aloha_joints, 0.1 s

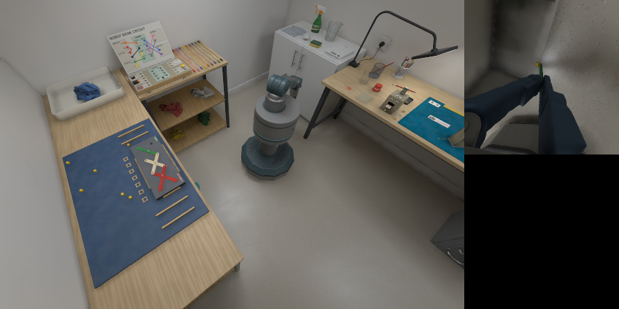R joints 91 112 58 58 17 123, 87 -466 141, 25 -1 -97, -97 1 -25, 2. Torso joints 10. Base. Camera -376 1094 1778, 34 -45 -83, -82 -57 -2
[1.583, 1.963, 1.008, 1.014, 0.302, 2.149, 0.02, 0.010, 0.000, 0.000, 0.000]

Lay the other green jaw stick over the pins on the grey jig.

[1.573, 1.964, 1.006, 1.023, 0.301, 2.151, 0.00, 0.010, 0.000, 0.000, -0.001]
